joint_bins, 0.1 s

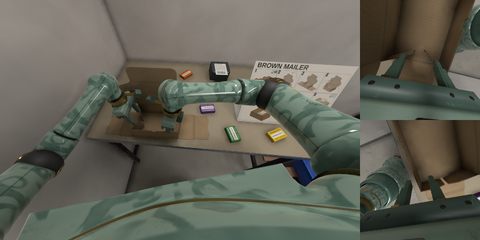R joints 71 20 -85 109 97 -104 50, 390 -10 890, 4 13 -99, 94 -35 -1, 39. L joints 46 25 -42 92 98 -123 -18, 487 145 862, -3 -22 -97, -97 23 -2, 66. Torso joints 337. Base. Camera 133 -12 1358, 51 -9 -85, -17 -98 0

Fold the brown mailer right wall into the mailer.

125 133 131 130 128 127 139 95 128 128 128 128 127 128 128 154 129 128 128 128
